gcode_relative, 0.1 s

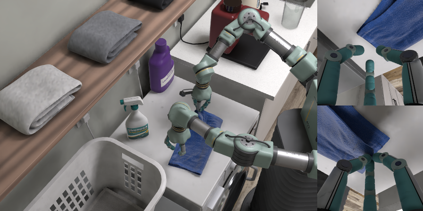R 507 -283 947, 2 5 -100, -34 -94 -5, 1, tips 0 -6 148, 11 8 148, -6 3 148. L 623 -45 973, 2 -1 -100, -65 -76 -1, 26, tips 0 21 146, 18 -11 146, -18 -11 147. Camera 677 857 2325, 1 -65 -76, -100 2 -4

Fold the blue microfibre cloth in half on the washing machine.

T1 G91 G1 X3.3 Y-4.5 Z-13.9 A0.0 B0.0 C0.0 S9.7
T2 G91 G1 X0.0 Y0.0 Z0.0 A0.0 B0.0 C0.0 S26.8
